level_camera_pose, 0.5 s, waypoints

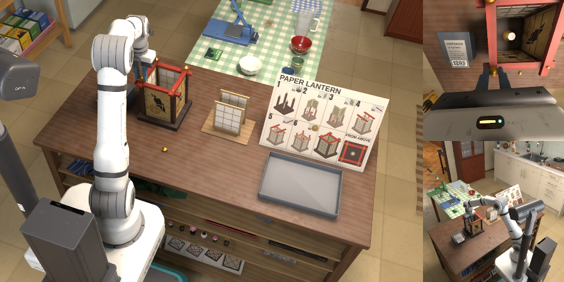R -199 1054 1195, 0 100 0, 96 0 -29, 21. Base. Camera 1282, 5 76 64, 100 -6 0
R450763549500600500596500471021 B500500500

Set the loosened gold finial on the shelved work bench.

R450758548500600500596500473000 B501500500
